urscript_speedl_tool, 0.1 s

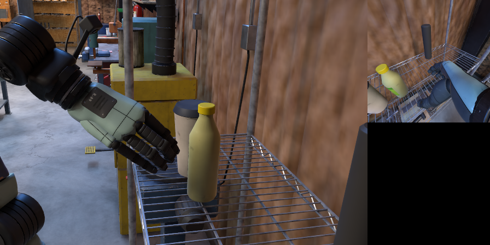R -49 230 526, 41 77 49, 77 0 -64, 82, tips 15 -2 124, 21 95 126, 4 96 125, -13 96 122, -27 95 107. Camera 404, 1 34 94, 100 -3 0

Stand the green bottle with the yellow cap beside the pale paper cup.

speedl(in_tool([0.000, 0.000, 0.000, 0.00, 0.00, 0.00]), a=5)
rq_move(35)
set_thumb([0.000, 0.000, 0.000])
set_index([0.000, 0.000, 0.000])
set_middle([0.000, 0.000, 0.000])
set_ring([0.000, 0.000, 0.000])
set_little([0.000, 0.000, 0.000])
